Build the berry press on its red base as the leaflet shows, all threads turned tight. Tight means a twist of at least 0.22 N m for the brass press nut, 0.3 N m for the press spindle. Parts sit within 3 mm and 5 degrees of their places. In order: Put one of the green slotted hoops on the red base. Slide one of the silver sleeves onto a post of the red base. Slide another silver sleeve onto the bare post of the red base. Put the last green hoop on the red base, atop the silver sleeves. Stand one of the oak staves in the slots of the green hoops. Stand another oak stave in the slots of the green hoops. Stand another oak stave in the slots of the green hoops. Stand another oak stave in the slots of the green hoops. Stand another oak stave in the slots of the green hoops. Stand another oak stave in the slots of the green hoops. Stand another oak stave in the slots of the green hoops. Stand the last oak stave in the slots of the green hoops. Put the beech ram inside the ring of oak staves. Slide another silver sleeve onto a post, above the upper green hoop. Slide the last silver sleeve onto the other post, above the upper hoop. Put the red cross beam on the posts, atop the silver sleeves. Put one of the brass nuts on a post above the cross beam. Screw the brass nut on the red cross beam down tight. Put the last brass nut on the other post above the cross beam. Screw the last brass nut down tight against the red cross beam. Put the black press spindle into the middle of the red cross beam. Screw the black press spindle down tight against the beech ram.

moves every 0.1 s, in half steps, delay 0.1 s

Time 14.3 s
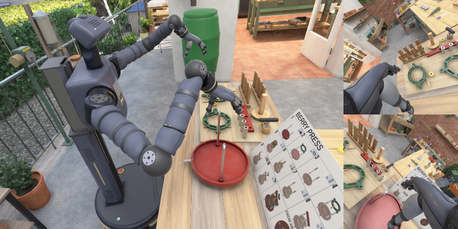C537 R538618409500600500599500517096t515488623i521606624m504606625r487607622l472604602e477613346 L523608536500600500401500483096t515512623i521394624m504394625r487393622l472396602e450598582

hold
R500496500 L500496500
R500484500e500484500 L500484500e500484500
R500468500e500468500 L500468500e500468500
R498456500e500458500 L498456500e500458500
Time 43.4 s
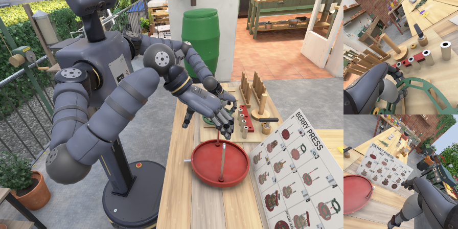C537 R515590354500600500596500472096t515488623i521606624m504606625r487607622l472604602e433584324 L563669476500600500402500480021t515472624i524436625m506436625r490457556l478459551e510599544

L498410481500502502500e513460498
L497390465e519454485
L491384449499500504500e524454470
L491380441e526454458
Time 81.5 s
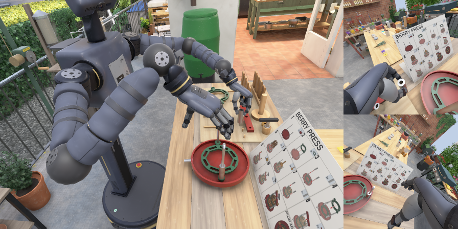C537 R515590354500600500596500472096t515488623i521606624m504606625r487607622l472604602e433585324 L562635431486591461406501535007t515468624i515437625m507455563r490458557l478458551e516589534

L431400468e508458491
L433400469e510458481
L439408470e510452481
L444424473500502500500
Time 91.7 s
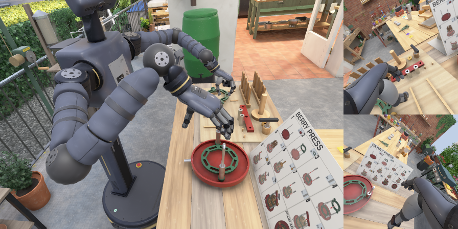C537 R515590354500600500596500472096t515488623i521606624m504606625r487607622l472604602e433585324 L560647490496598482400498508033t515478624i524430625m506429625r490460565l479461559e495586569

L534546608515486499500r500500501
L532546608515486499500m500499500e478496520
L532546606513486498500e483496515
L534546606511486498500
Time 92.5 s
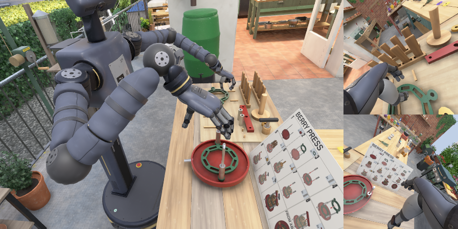C537 R515590354500600500596500472096t515488623i521606624m504606625r487607622l472604602e433585324 L574667535499600498401499490036t515479624i524428626m506427625r490460566l479461560e488587575

L515534548502496498500
L509528526502498498500
L502520509
L500510500
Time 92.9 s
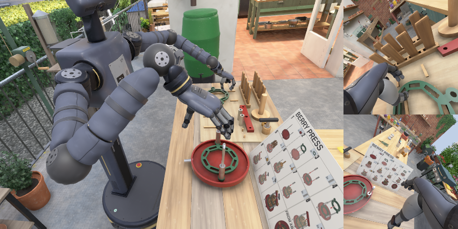C537 R515590354500600500596500472096t515488623i521606624m504606625r487607622l472604602e433585324 L576673542500600500401500488036t515479624i524428626m506427625r490460566l479461560e488589575

hold
hold
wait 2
L500508500
L500518500
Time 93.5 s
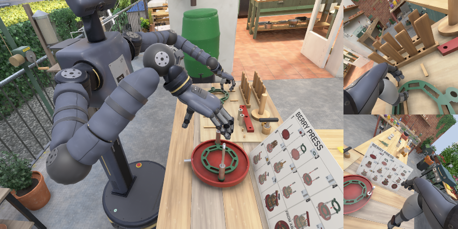C537 R515590354500600500596500472096t515488623i521606624m504606625r487607622l472604602e433585324 L576674542500600500401500488036t515479624i524428626m506427625r490460566l479461560e488589574

L500528500
L500530500
L500526500e512504490
L500516500e507500493
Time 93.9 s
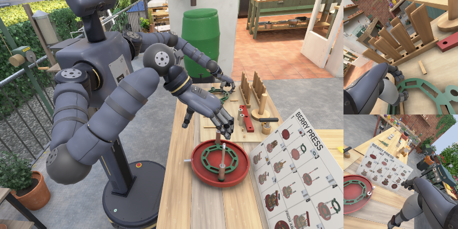C537 R515590354500600500596500472096t515488623i521606624m504606625r487607622l472604602e433585324 L576680542500600500401500488036t515479624i524428626m506427625r490460566l479461560e490591573

L500506500
hold
hold
L500500500t500496500i500505500m500504500
Lt500495500m500505500
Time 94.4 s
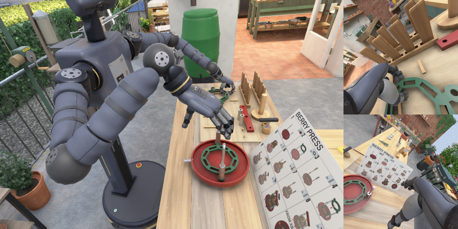C537 R515590354500600500596500472096t515488623i521606624m504606625r487607622l472604602e433585324 L576681542500600500401500488036t515479624i524428626m506427625r490460566l479461560e490592572

Lt500495500i500505500
Lt500495500i500506500m500505500
Lt500496500i500505500m500505500
Lt499496500i500506500m500505500
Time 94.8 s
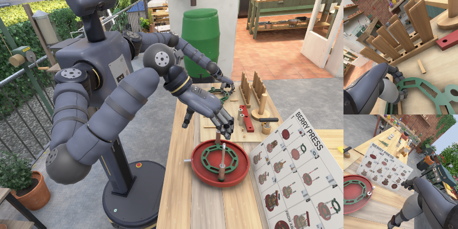C537 R515590354500600500596500472096t515488623i521606624m504606625r487607622l472604602e433585324 L576681542500600500401500488023t516472624i524435626m506434625r490460566l479461560e490592572

Lt499496500i500501500m500505500
Lt500494499i499504499m500503499
Lt502480493i498511496m499508496r500500497l500500498
Lt504468486i497517493m499514492l500500497
Lt504465484i497519493m499516492r500500497l501500497
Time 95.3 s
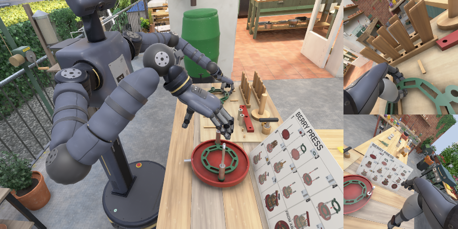C537 R515590354500600500596500472096t515488623i521606624m504606625r487607622l472604602e433585324 L576681542500600500401500488018t515470624i524437626m506437625r490460565l479461559e490592572

Li497520492m499517492r500500497l501499497
Lr500500497
Li498520493r500500497l500500498
Lr500500497l500500498
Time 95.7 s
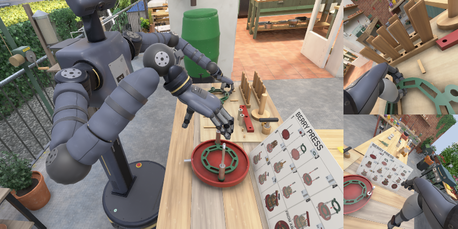C537 R515590354500600500596500472096t515488623i521606624m504606625r487607622l472604602e433585324 L576681542500600500401500488016t515469624i523437625m505437625r490460561l479460555e490592572

L500498500
L500486500m500516493r500499497l500499498
L499470496
L496450481
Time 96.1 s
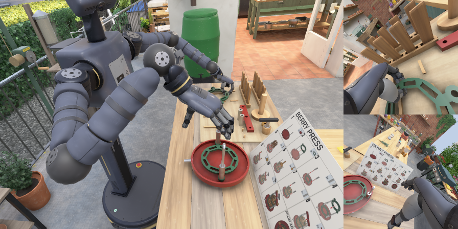C537 R515590354500600500596500472096t515488623i521606624m504606625r487607622l472604602e433585324 L576678542500600500401500488017t515469624i524438626m506438625r490459558l479460553e490591573

L493436462i496518493r500499499l500499499
L491434439500502502500
L488442424500504502500
L488448416500504502500t505465483r499499499l500499499
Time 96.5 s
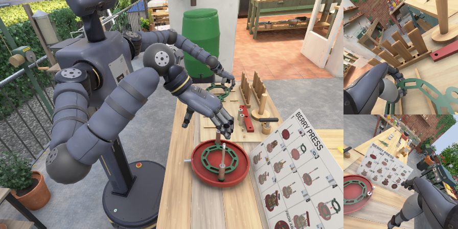C537 R515590354500600500596500472096t515488623i521606624m504606625r487607622l472604602e433585324 L574665530501600500401500489017t515470624i522438626m506438624r490459557l478459552e490587574

L488450416
L487450418499504504500e529490477
L487448418e532488474
L487448418500504502500e532488472
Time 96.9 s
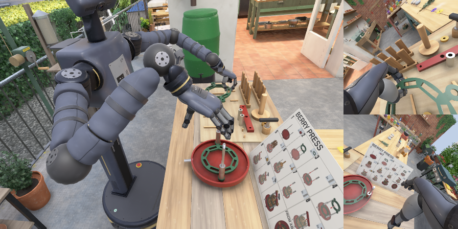C537 R515590354500600500596500472096t515488623i521606624m504606625r487607622l472604602e433585324 L571655512499600500400499491017t515470624i522438626m506438624r490458556l478458551e495586569

L487450418500504502500
L487450418502504502500
L487450418501506504500
L487450418499506504500
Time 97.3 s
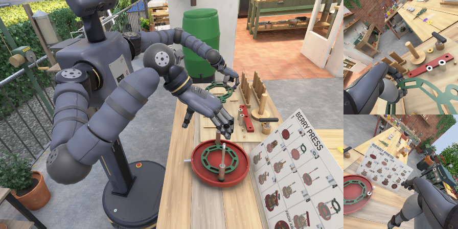C537 R515590354500600500596500472096t515488623i521606624m504606625r487607622l472604602e433585324 L569644495498600500400498495017t516470624i522438626m506438624r490458556l478458551e502584562

L485450418
L485450418500504502500
L487450418500506502500e535482448
L489448418499506504500e536474440
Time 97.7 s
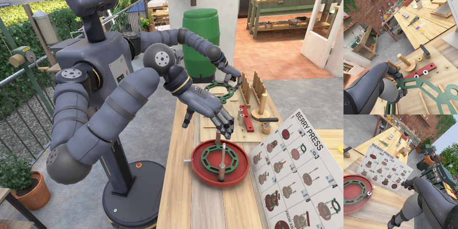C537 R515590354500600500596500472096t515488623i521606624m504606625r487607622l472604602e433585324 L566634477498600500400498498017t516470624i522438626m506438624r490458556l478458551e510582551

L487448418499504504500
L485452418500504502500
L488452416500506502500
L486456416499506504500t503465484m499514494r500499499
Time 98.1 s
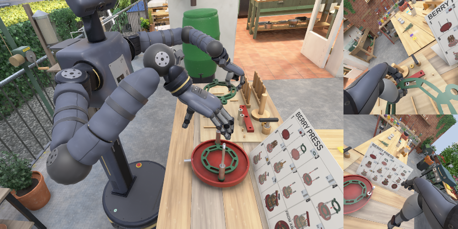C537 R515590354500600500596500472096t515488623i521606624m504606625r487607622l472604602e433585324 L563623459496600500400496502017t516470624i522438626m506438624r490458556l478458551e516578537

L486460414499504504500
L486464412500504502500e519480420
L485470409500504502500e514476417
L485474409500504502500
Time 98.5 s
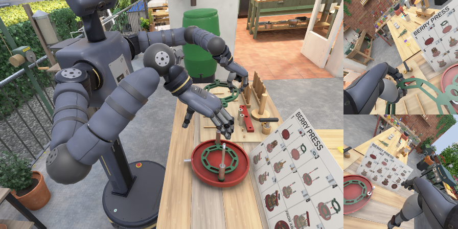C537 R515590354500600500596500472096t515488623i521606624m504606625r487607622l472604602e433584324 L560616440494600500400494505017t515470624i522438626m506438624r490457556l478458551e520573520

L485478408500504502500
L485484408500504502500
L485488408500504500500
L484490405500504500500e488488412
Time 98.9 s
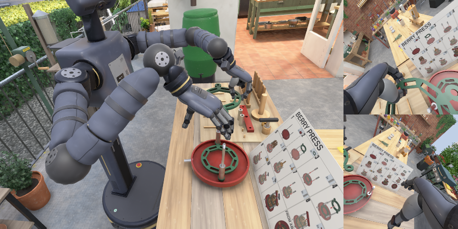C537 R515590354500600500596500472096t515488623i521606624m504606625r487607622l472604602e433584324 L557613419494600501401494508017t515470624i522438626m506438624r490457556l478458551e520572501

L484492405500504502500e481488407
L483496407e475492406
L486502412500502502500e472500415
L491516433e476506434
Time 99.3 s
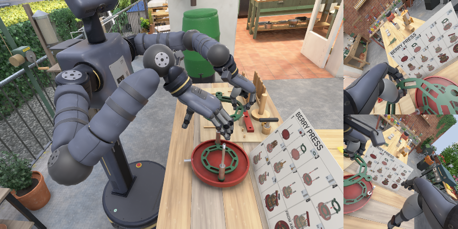C537 R515590354500600500596500472096t515488623i521606624m504606625r487607622l472604602e433585324 L554612399493600501401493510017t515470624i522438626m506438624r490457556l478458551e515570481

L491538462e485518462
Re502504500 L497538485
L501522496
L500512502
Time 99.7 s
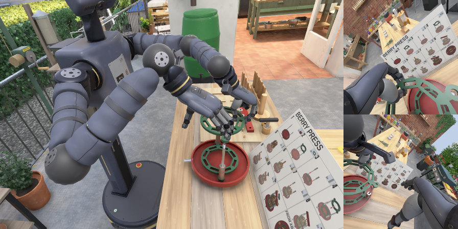C537 R515590354500600500596500472096t515488623i521606624m504606625r487607622l472604602e433585324 L553619393493600501401493511017t515470624i522438626m506438624r490457556l478458551e513574475

hold
L498498502t502464483
hold
hold
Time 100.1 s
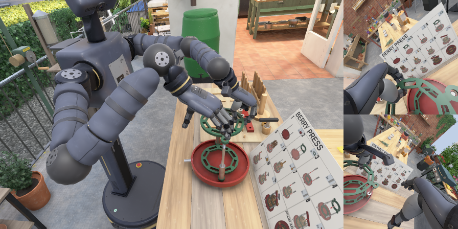C537 R515590354500600500596500472096t515488623i521606624m504606625r487607622l472604602e433585324 L552619393493600501401493511017t514470624i522438626m506438625r490457556l478458551e513574475

hold
L500502500498502502500
L500506500496504501500
L502508502494504501500
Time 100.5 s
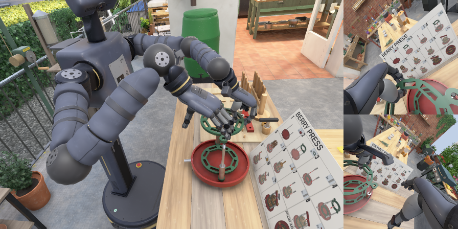C537 R515590354500600500596500472096t515488623i521606624m504606625r487607622l472604602e433585324 L553620393493600499401493512017t513470624i522438626m506438625r490457556l478458551e514575476

L502506502
L502502502498500502500
L498500500t505465484i499518493
hold
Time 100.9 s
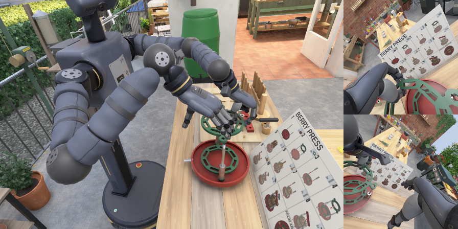C537 R515590354500600500596500472096t515488623i521606624m504606625r487607622l472604602e433585324 L553622393493600497401493513017t513470624i523438625m506438625r490457556l478458551e514576478

hold
hold
L500498500502496500500
L500498500502494500500
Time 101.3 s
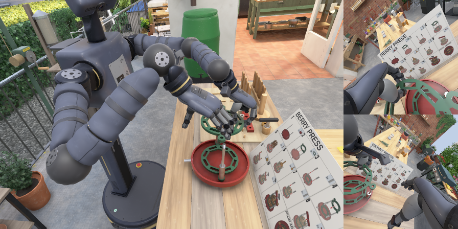C537 R515590354500600500596500472096t515488623i521606624m504606625r487607622l472604602e433585324 L553622393493600497401493512016t513470624i525439625m506438625r490457556l478458551e514576477

L498498498502492500500
L498498500504492501500
Le497490493
Lt506464484
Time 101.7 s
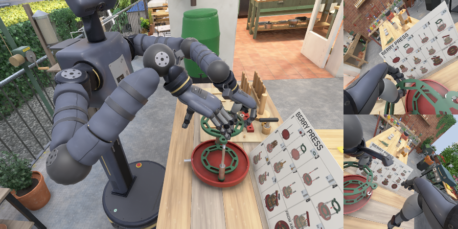C537 R515590354500600500596500472096t515488623i521606624m504606625r487607622l472604602e433585324 L553622393493600499400493507016t513470624i525439625m506438625r490457556l478458551e513575475

L500496502500500500500
hold
L500498500
L500498500
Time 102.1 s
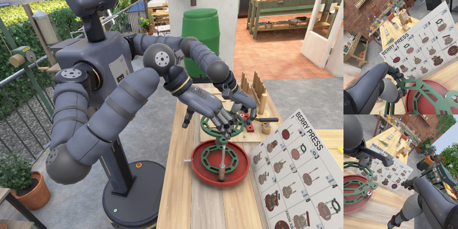C537 R515590354500600500596500472096t515488623i521606624m504606625r487607622l472604602e433584324 L553622393493600499400494507017t514470624i525439625m506438625r490457556l478458551e513575475

hold
Lt507464483i496517493
hold
L500498502502498502500
L502498502
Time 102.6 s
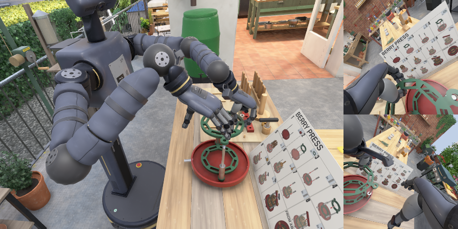C537 R515590354500600500596500472096t515488623i521606624m504606625r487607622l472604602e433584324 L553622393493600499400493507017t515470624i524439625m506438625r490457556l478458551e513575475

L502498500502498502500
L502498500502498502500
L500500502
L500502502m500513495
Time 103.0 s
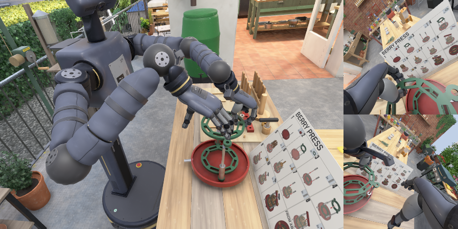C537 R515590354500600500596500472096t515488623i521606624m504606625r487607622l472604602e433584324 L553622393492600500400492505017t516470624i523438625m506439624r490457556l478458551e512575474

L500504502
L500506500
L498512500
L498514500
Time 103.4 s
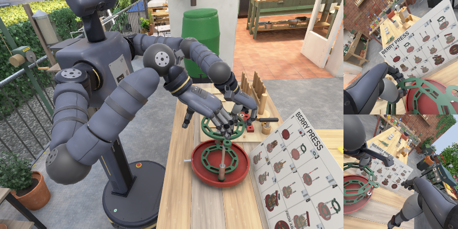C537 R515590354500600500596500472096t515488623i521606624m504606625r487607622l472604602e433584324 L553623393492600500400492505017t516470624i524438625m507438625r490457556l478458551e512576474

L500510502
L500504502
Lt504465484i497519493m498515493
hold
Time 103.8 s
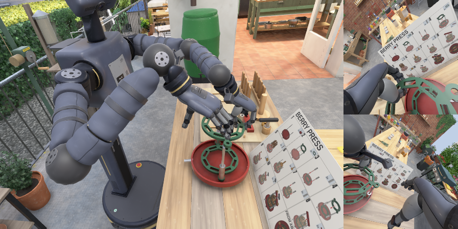C537 R515590354500600500596500472096t515488623i521606624m504606625r487607622l472604602e433584324 L553625393492600500400492505016t516469624i524438626m507438625r490457556l478458551e512577474

hold
L500492500
L500484500
L500482500
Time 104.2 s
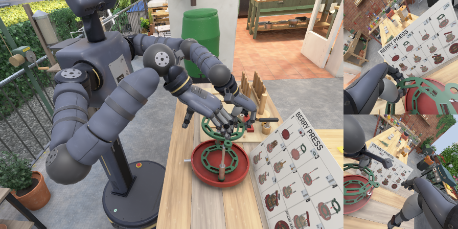C537 R515590354500600500596500472096t515488623i521606624m504606625r487607622l472604602e433585324 L553624393492600500400492505017t516469624i523437626m505438625r490457556l478458551e512576474

L498482500
hold
hold
L500498502
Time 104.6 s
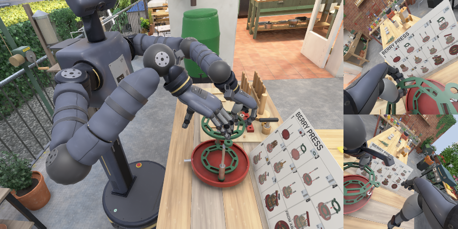C537 R515590354500600500596500472096t515488623i521606624m504606625r487607622l472604602e433584324 L553622393492600500400492505017t516469624i523438626m505438625r490457556l478458551e512575474

hold
hold
L500496502500502500500
L500496502500506498500t503465483
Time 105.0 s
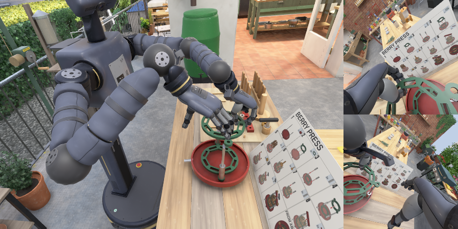C537 R515590354500600500596500472096t515488623i521606624m504606625r487607622l472604602e433584324 L553622393493600500400493506017t516469624i523438626m505438625r490457556l478458551e513575474

L498498502498510498500
L498498502496514497500
L498498502498512498500
L500498502498506500500
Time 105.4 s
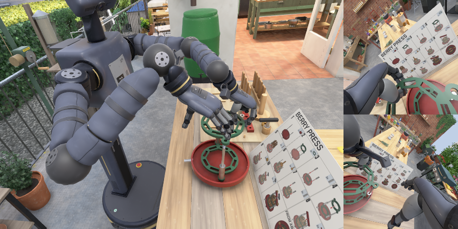C537 R515590354500600500596500472096t515488623i521606624m504606625r487607622l472604602e433584324 L553622394495600500401495514017t516469624i523438626m505438625r490457556l478458551e514576477

L498498502
hold
hold
hold
hold
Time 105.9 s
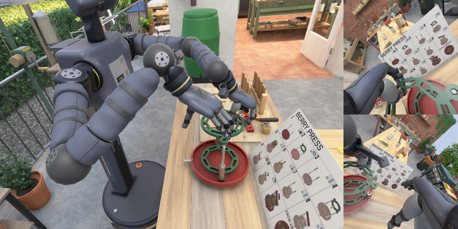C537 R515590354500600500596500472096t515488623i521606624m504606625r487607622l472604602e433584324 L553622394495600499401495515017t516469624i523438626m505438625r490457556l478458551e514576478

L500498500
L500498500502498502500
L498500500
L498502500t502465484m500514494
L500504500
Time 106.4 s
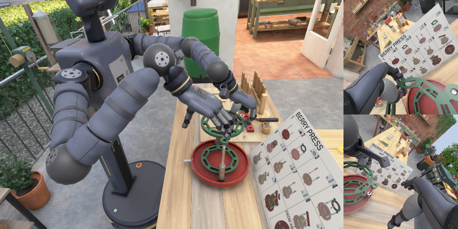C537 R515590354500600500596500472096t515488623i521606624m504606625r487607622l472604602e433584324 L553622393495600500401495514017t515469624i523438626m505438625r490457556l478458551e514576477

L500506502
L500512502
L500516502
hold
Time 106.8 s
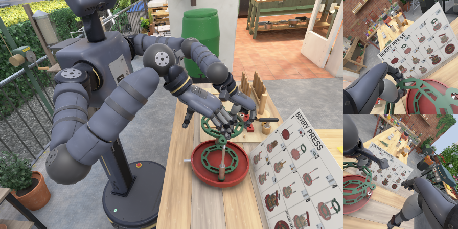C537 R515590354500600500596500472096t515488623i521606624m504606625r487607622l472604602e433584324 L553625394495600499401495514016t514469624i523438626m506437626r490457556l478458551e514577477

hold
hold
Lt505466484i497519492m499516492
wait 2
L498492500
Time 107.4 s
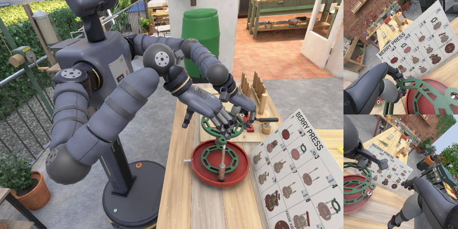C537 R515590354500600500596500472096t515488623i521606624m504606625r487607622l472604602e433584324 L553625394494600500401494514016t514469624i523438626m505437625r490457556l478458551e514578477

L498486500
L500482500
L500484500
L500488500m500514494
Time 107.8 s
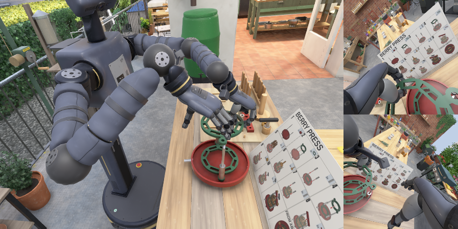C537 R515590354500600500596500472096t515488623i521606624m504606625r487607622l472604602e433585324 L553622394495600500401495514017t514470624i523439625m505438625r490457556l478458551e514576477

L498494500500500500500e500490500
hold
L500498502
hold
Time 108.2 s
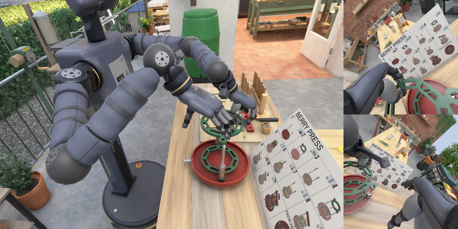C537 R515590354500600500596500472096t515488623i521606624m504606625r487607622l472604602e433584324 L553622394495600500401495514017t514470624i523439625m505438625r490457556l478458551e514575477

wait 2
L500496500500496502500
L500496500502494502500
L500496498502494502500
L500498500500494502500
